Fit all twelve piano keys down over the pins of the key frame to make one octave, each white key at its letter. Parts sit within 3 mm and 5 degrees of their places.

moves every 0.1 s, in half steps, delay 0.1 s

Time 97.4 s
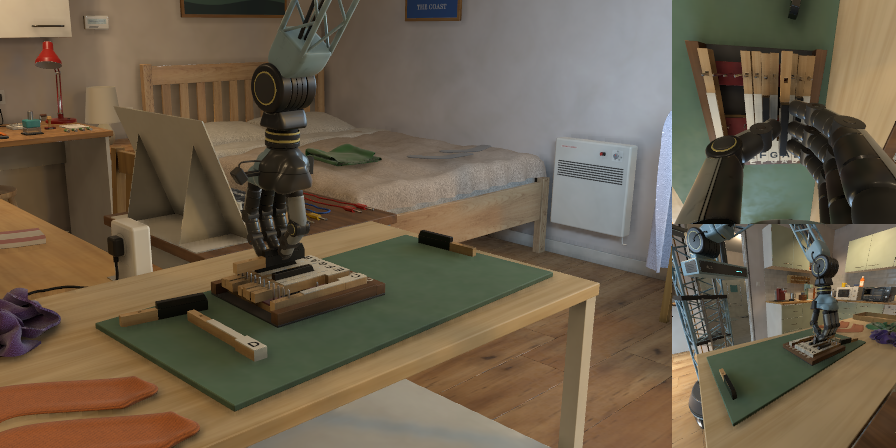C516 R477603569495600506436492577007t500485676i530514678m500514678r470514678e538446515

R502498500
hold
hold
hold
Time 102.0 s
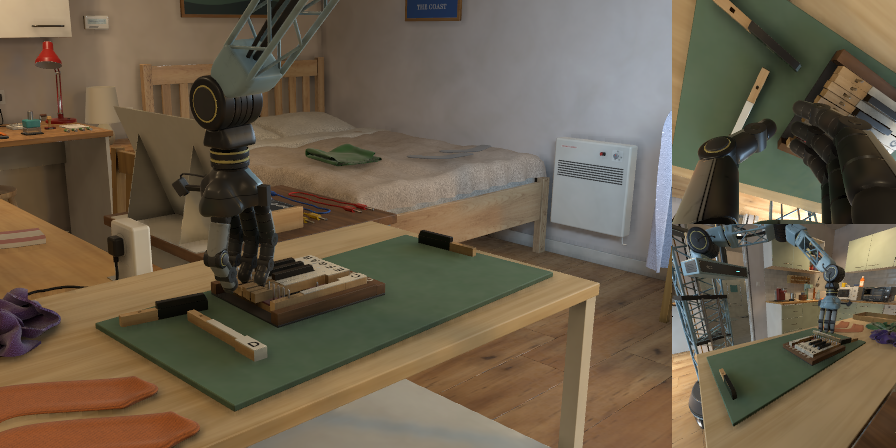C516 R460606530502600506552494585019t500477676i530520678m500520678r470520679e532469468

R472524436498556498500e502562456
R482518460498538500500e500540480
R492510482498520500500e500518494
R496502492498508500500
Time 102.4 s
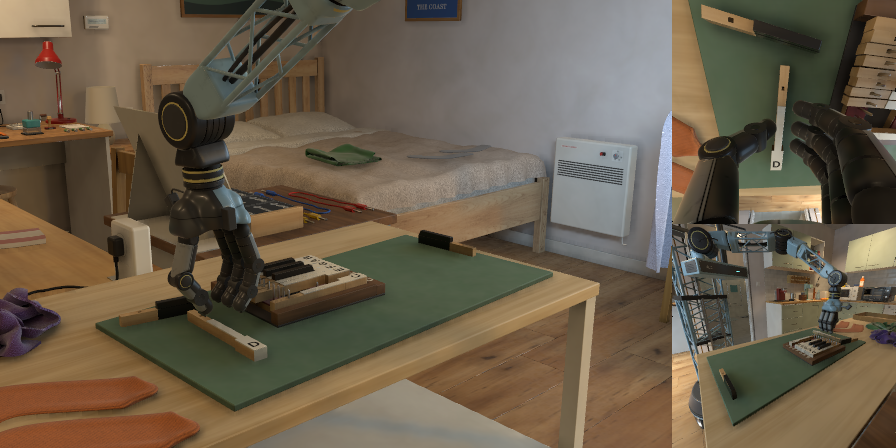C516 R456610520505600504575494565019t500477676i530520678m500520678r470520679e532479461

hold
hold
hold
hold
hold
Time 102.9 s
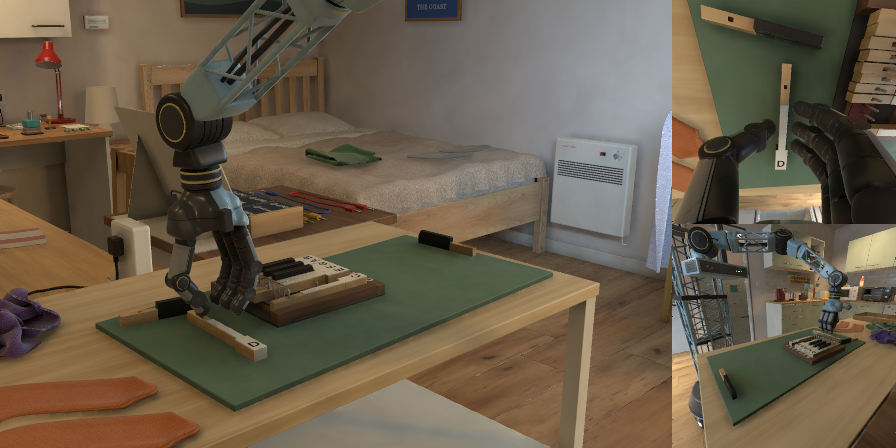C516 R455610519505600503576494565019t500477676i530520678m500520678r470520679e532479461

hold
R500512500502502500500
R502524502
R502532500
R500530500
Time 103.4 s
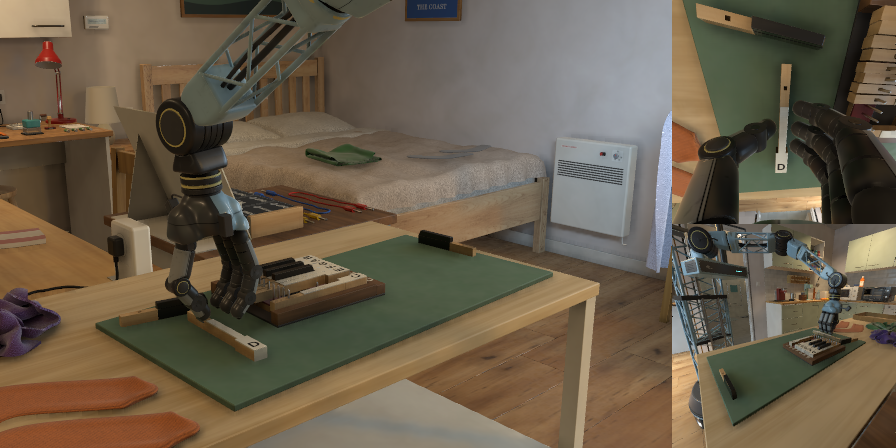C516 R455613520505600504577493564019t500477676i530520678m500520678r470520679e532482462

R500524502
R500516502
R502508500
R502502500
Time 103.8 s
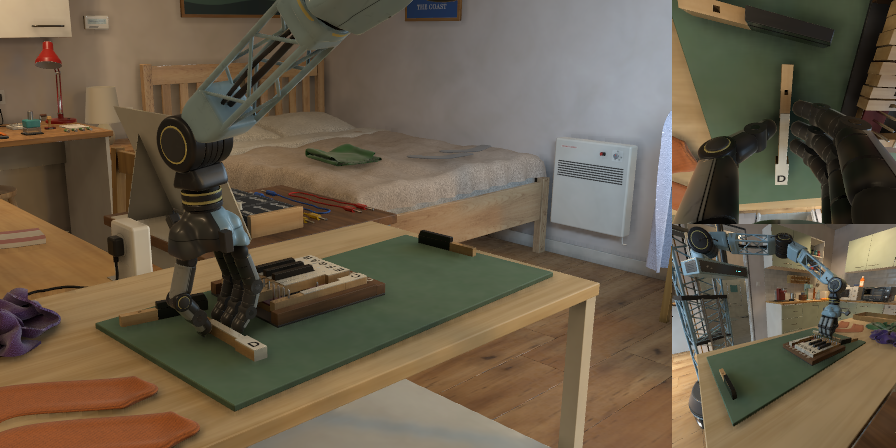C516 R455618520505600504577493564019t500477676i530520678m500520678r470520679e532485463

hold
Rt500502500i500497500m500498500r500497500
Rt500505500i500494500m500495500r500494500
Rt500505500m500495500r500494500
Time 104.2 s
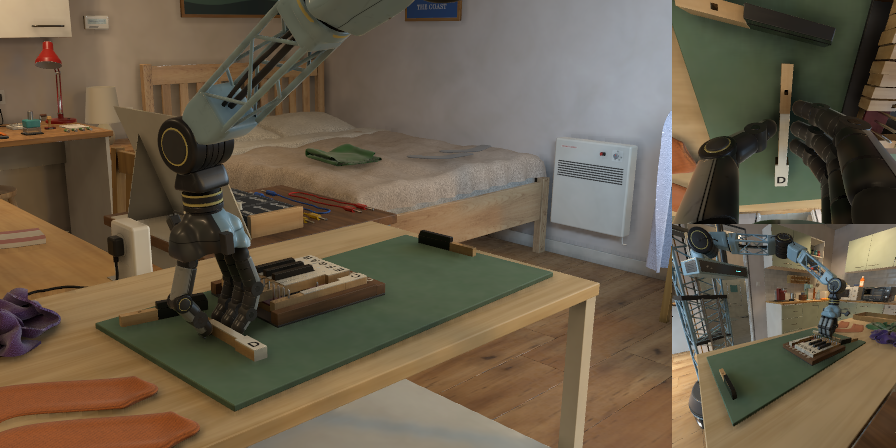C516 R455618520505600504577494564016t500479676i530517679m500518678r470518679e532485463

Rt500505500i500494500m500495500r500494500
Rt500501500i500494500m500495500r500497500
Ri500498499m500499499r500498499
Rt500505498i500498498m500498499r500496498
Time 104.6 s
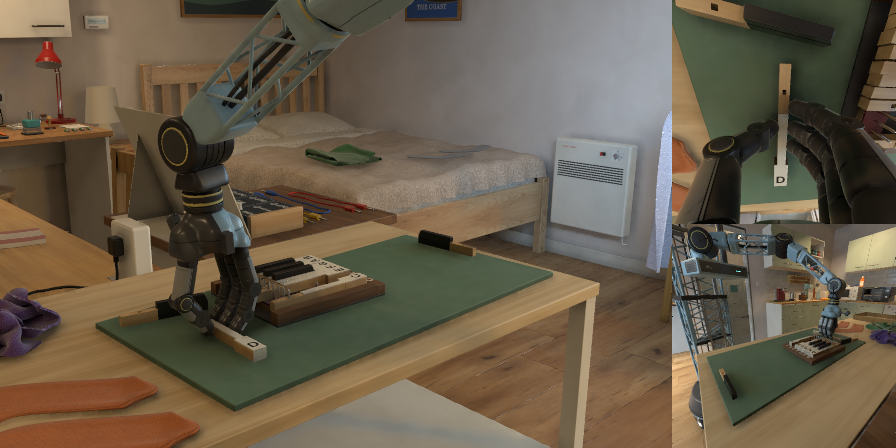C516 R455618520505600504577494564010t500481677i530513679m500514679r470514679e532484463

Rt500510496i500497498m500498498r500495498
Rt500512495i500495498m500496498r500495498
Rt500511496
Rr500494498
